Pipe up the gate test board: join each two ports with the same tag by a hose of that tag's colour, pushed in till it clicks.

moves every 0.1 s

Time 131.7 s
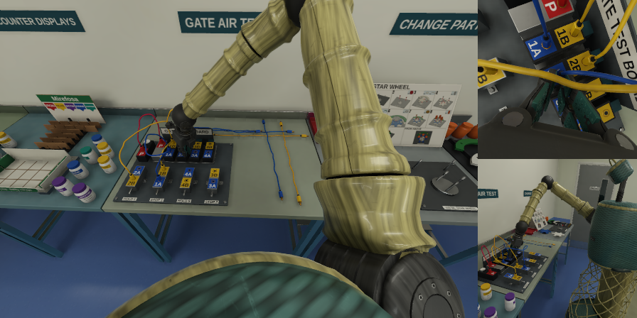C546 R439646406477594524567498574015e538509376 E470546

R501503500
R501499500
R501497499
hold
hold
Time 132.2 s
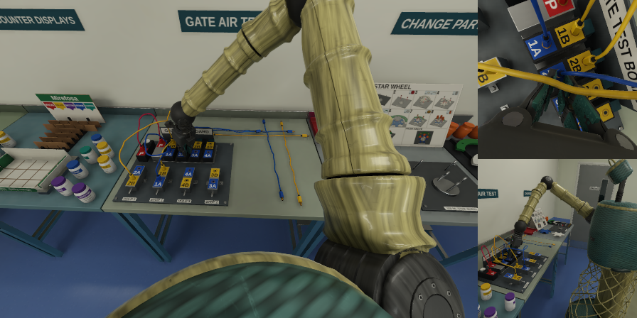C546 R440646405479595521567498574015e539510375 E470546

R501498499500500500513
R501499499
hold
hold
R499496500
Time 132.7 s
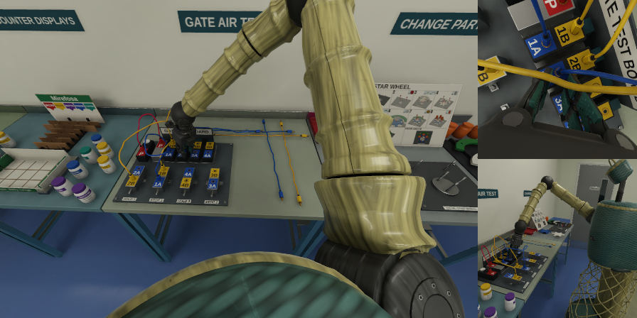C546 R440646405479595521567498574028e539510375 E470546

R499491500
R500484501498498498500e511500500
R502476502496495495500e516502501
R507467506494493493500e520501501
R511460509493491491500e522501501
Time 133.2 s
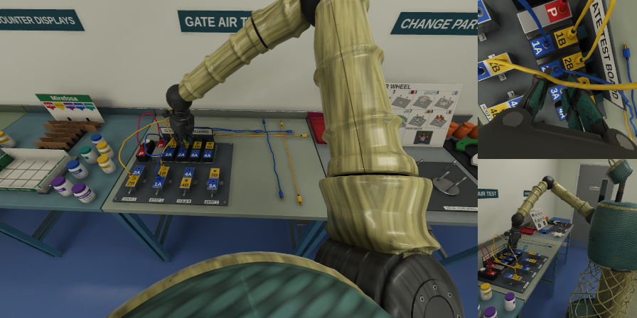C546 R441635407484598515562498579028e546509375 E470546

R519459514492489489500e521503501
R527463518492488487500e517502500
R533470523492488487500e513502500
R537477526492488487500e509503501
R541484528493488486500e505504502
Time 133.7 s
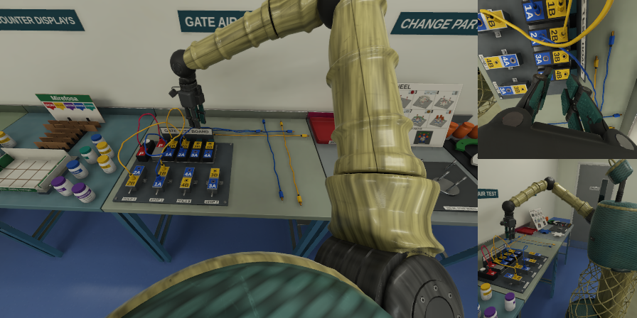C546 R458615419507600498540499591028e555510375 E470546

R543490529495489485500e502504502
R545496529496489485500e499504502
R547501530496488485500e497505503
R547506530496488484500e496507504
R546510530497488484500e494509505
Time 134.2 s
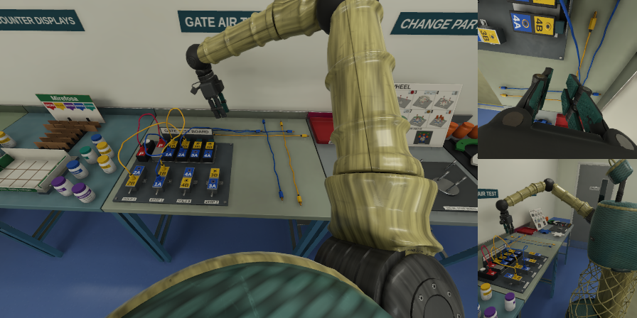C546 R483615435534594494519500598028e556513377 E470546

R546514529498488484500e493509505
R545516528499488484500e492509505
R544520527500488484500e491510505
R542524526500488484500e490512506
R540526525501488484500e488512506
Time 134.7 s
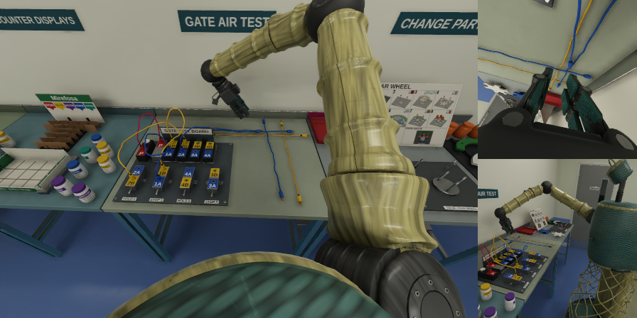C546 R507625450560580502497500600028e552519380 E470546

R537529524502488484500e487513506
R533533520503488484500e485516507
R529535517503488485500e483518508
R522536513503488486500e480519507
R515534509504489487500e479519506
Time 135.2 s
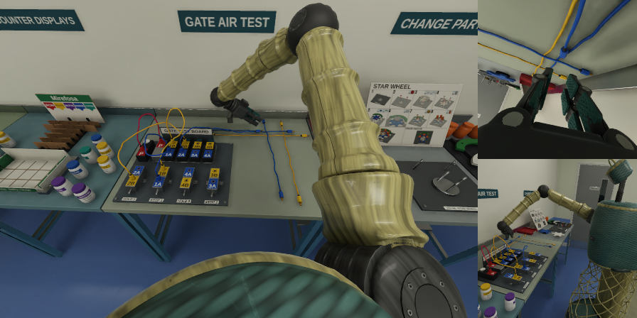C546 R523644459577561519476501597028e544528384 E470546

R507527505504492490500
R502518502503494494500
R500509500
hold
R500500499
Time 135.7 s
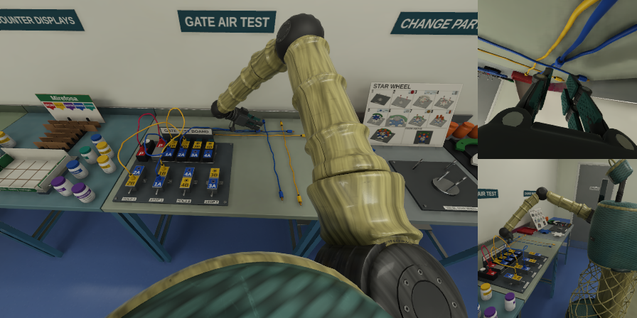C546 R524650461580554526469499595028e537533385 E470546

hold
R499500500500500499500
hold
hold
hold
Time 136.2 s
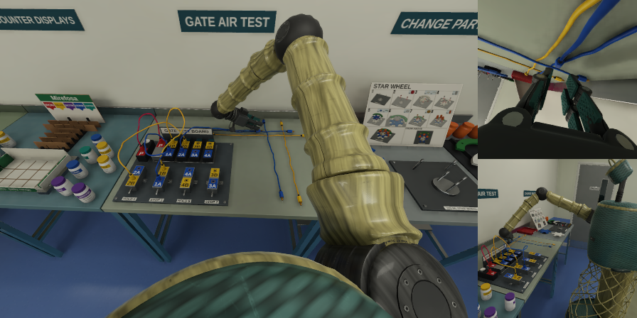C546 R524650461580554526469500595028e537533385 E470546

R501500496501499498500
R501502494502499495500
R500509496
R500514499e496511503
R500511500e499509503
